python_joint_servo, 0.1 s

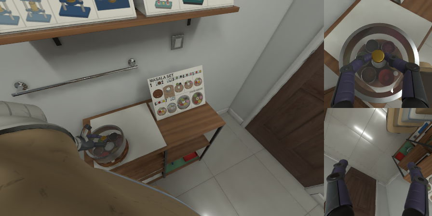R joints -13 139 18 120 -60 39 55, 302 -398 467, 0 0 -100, 0 100 0, 126, tips 0 -74 146, 0 74 147. L joints -53 9 47 121 -47 -21 125, 168 469 156, 63 6 -78, 9 -100 0, 20, tips 0 19 145, 0 -18 146. Torso joints 671. Base. Head 33 49. Camera 77 43 758, 55 36 -76, 55 -84 0
right.servo_j([-0.229, 2.424, 0.310, 2.100, -1.050, 0.673, 0.956])
right.gripper.move(0.126)
right.move_thumb(0.000, -0.074, 0.146)
right.move_index(0.000, 0.074, 0.147)
left.servo_j([-0.918, 0.153, 0.814, 2.120, -0.824, -0.371, 2.184])
left.gripper.move(0.020)
left.move_thumb(0.000, 0.019, 0.145)
left.move_index(0.000, -0.018, 0.146)
torso.move(0.671)
base.move(0.000, 0.000, 0.000)
head.move(0.581, 0.857)

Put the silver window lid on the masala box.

left.servo_j([-0.882, 0.134, 0.782, 2.043, -0.789, -0.359, 2.098])
left.gripper.move(0.006)
left.move_thumb(0.000, -0.003, 0.135)
left.move_index(0.000, 0.015, 0.129)
head.move(0.579, 0.857)
